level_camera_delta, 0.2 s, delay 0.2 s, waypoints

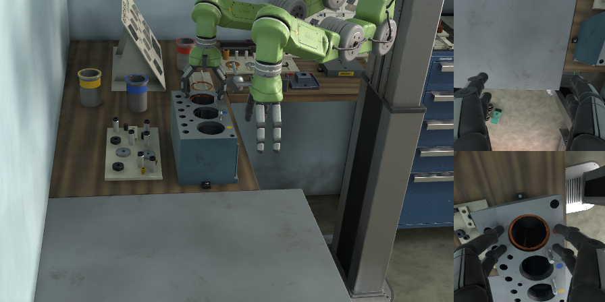R -19 844 1765, 0 100 0, 100 0 -1, 79, tips 18 -48 147, 18 47 147, -18 47 147, -18 -48 147. L 124 726 1325, 0 100 0, -15 0 99, 126, tips 18 74 147, 18 -74 147, -18 -74 147, -18 74 147. Base. Camera 1017, 3 51 86, 100 -6 0

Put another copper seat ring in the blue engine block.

R500490600500500500500t500501500i500500500m500500500r500500500 L500500501500500500500 B500500500
